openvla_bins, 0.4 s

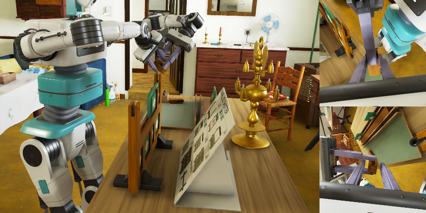R -2 -184 1478, 30 40 87, -62 77 -14, 48. L 4 -185 1486, -61 78 -13, -73 -49 47, 35. Base. Camera 546, 3 -96 -29

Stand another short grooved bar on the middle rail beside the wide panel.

129 129 132 128 128 128 15 128 128 128 128 128 128 50 128 128 128
